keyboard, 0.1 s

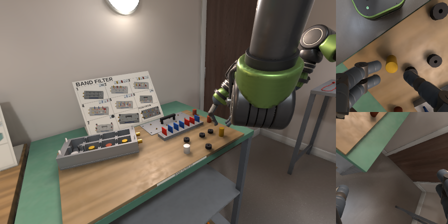R 420 218 651, -20 74 65, 20 -62 76, 126, tips 0 -75 146, 12 74 147, -12 74 147. L 218 324 633, 0 100 0, -100 0 7, 33, tips 0 26 145, 12 -24 147, -12 -24 146. Base. Camera 404, -2 38 92, 100 6 0

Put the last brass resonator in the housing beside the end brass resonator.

L> f5
